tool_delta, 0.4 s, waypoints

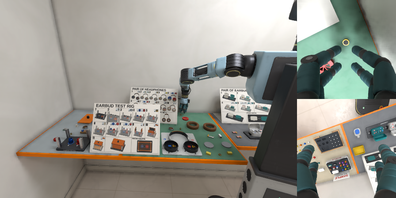R 1084 210 742, 0 100 0, -94 0 35, 112, tips 19 -66 131, 19 66 131, -19 66 131, -19 -66 131. L 328 543 1157, 0 100 0, 54 0 84, 18, tips 19 17 131, 19 -17 131, -19 -17 131, -19 17 131. Base. Camera 590, 0 35 94, 100 0 0

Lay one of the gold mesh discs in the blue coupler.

R500500500i500500500 L501498531500500500499m500500501r500500500 B500500500
